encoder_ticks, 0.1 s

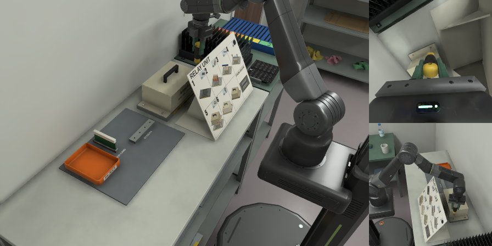R joints 19 51 60 0 70 91, 628 -263 198, -1 1 -100, -94 34 1, 31. Torso joints 527. Base. Camera 74 901 934, 34 -66 -68, -87 -50 5
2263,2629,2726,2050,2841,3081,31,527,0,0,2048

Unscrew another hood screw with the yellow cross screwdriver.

2263,2628,2730,2052,2839,3257,22,527,0,0,2048
